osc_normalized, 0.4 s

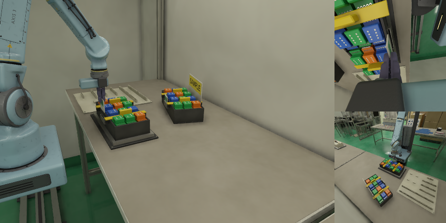R 366 125 130, 0 0 -100, -100 0 0, 2. Base. Camera 167 -788 441, 45 81 -38, 88 -48 1

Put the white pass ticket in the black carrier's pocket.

[0.002, -0.001, -0.020, 0.000, 0.000, 0.000, 1.00, 0.000, 0.000, 0.000]
